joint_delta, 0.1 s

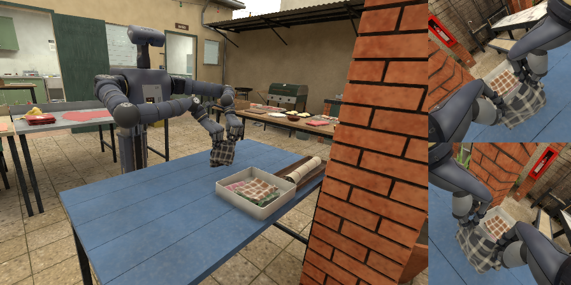R joints 76 20 -85 106 39 -79 82, 534 47 188, 5 15 -99, 99 14 7, 0, tips 15 37 124, 20 52 126, 3 50 126, -12 47 122, -28 49 109. L joints 80 54 -87 113 59 -51 48, 546 141 188, 1 -16 -99, -92 38 -7, 0, tips 16 -36 125, 21 -50 126, 9 -51 127, -13 -47 121, -27 -49 109. Torso joints 725. Base. Camera 1106 -750 529, -56 76 -32, 79 61 4

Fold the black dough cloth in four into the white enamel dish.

Rt505540477i499476488m503486492r500501500l500501500 Lt504458476i497523488m496514492r500499500l500500500 B500500500
